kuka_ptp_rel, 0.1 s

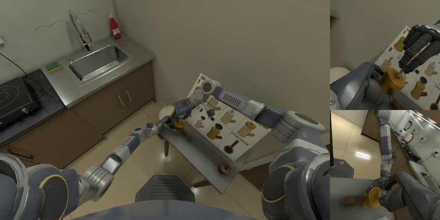R joints 41 61 -95 76 99 -64 -73, 450 -88 133, 0 0 -100, -19 98 0, 18, tips 15 31 124, 24 64 125, 7 64 125, -10 41 57, -22 41 51. L joints 16 15 -47 44 126 -43 -49, 451 -80 47, -16 -95 -25, -99 17 0, 34, tips 16 -13 125, 15 -79 125, 6 -45 63, -10 -43 56, -22 -42 51. Torso joints 705. Base. Head 0 57. Camera 103 -1 762, 54 0 -84, 0 -100 0

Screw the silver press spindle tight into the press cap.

R: PTP_REL {A1 3.08, A2 -0.64, A3 -2.14, A4 4.21, A5 -6.48, A6 4.86, A7 11.83}
R: GRIP(3.8)
L: PTP_REL {A1 -0.05, A2 0.04, A3 0.02, A4 -0.06, A5 0.05, A6 0.00, A7 -0.02}
L: GRIP(18.7)
